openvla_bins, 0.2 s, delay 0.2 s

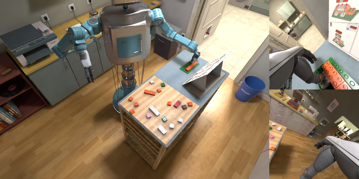R -253 -93 899, 1 60 80, 26 77 -58, 96, tips 15 -12 123, 21 106 124, 4 106 125. L 594 -306 1557, 0 62 79, -74 53 -42, 51, tips 16 -14 124, 24 -80 126, 7 -80 126. Base. Camera 1099, -1 -61 -80

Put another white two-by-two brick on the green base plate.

128 128 128 128 128 128 255 128 128 128 128 128 128 128 128 128 119 134 111 129 140 143 137 127 129 128 128 128 128 128 128 128 128 128 128
